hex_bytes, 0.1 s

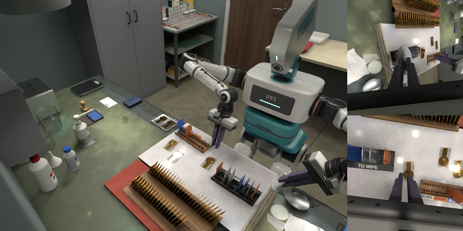R 179 803 823, -16 98 -13, -71 -2 70, 13. L 374 708 532, -52 77 37, -57 -64 52, 10. Base. Camera 942, -2 60 80, 100 3 0

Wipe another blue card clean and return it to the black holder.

84F6E1811800800800E67800800800800800800FFE800800800
